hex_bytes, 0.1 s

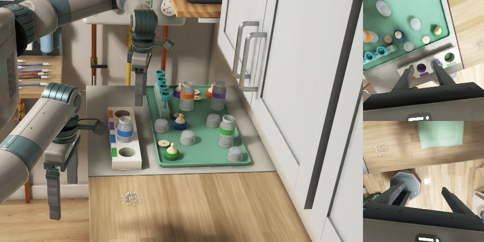R -213 869 1095, 0 100 0, -12 0 -99, 128. L -65 889 1654, 0 100 0, -9 0 -100, 65. Base. Camera 1052, 4 51 86, 100 -8 0

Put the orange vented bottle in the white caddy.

8017FB7FF8008008000008A46F98157F77FA7DE7E2800800800
